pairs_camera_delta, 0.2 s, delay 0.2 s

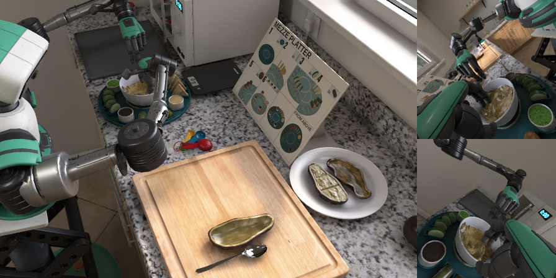R -201 -178 1455, -10 55 83, -37 -79 48, 36, tips 15 22 125, 24 72 125, 6 72 125, -10 40 66, -21 39 60. L -267 -286 1569, 11 87 47, -37 -40 84, 36, tips 14 -22 124, 24 -73 125, 6 -73 125, -10 -41 66, -21 -40 59. Base. Camera 973, 0 -74 -67

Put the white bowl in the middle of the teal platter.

R: position x=-23 y=-13 z=-87 rotation rx=+0.0 ry=-0.1 rz=+0.0 grip=-1 thumb thumb_x=+0 thumb_y=+1 thumb_z=+0 index index_x=+0 index_y=+1 index_z=+0 middle middle_x=+0 middle_y=+0 middle_z=+0 ring ring_x=+0 ring_y=+0 ring_z=+0 little little_x=+0 little_y=+0 little_z=+0 | L: position x=-57 y=-67 z=-29 rotation rx=+0.0 ry=-0.1 rz=+0.0 grip=-1 thumb thumb_x=+0 thumb_y=+0 thumb_z=+0 index index_x=+0 index_y=+0 index_z=+1 middle middle_x=+0 middle_y=+0 middle_z=+0 ring ring_x=+0 ring_y=+0 ring_z=+0 little little_x=+0 little_y=+0 little_z=+0 | base forward=+0 left=+0 turn_left=+0.0
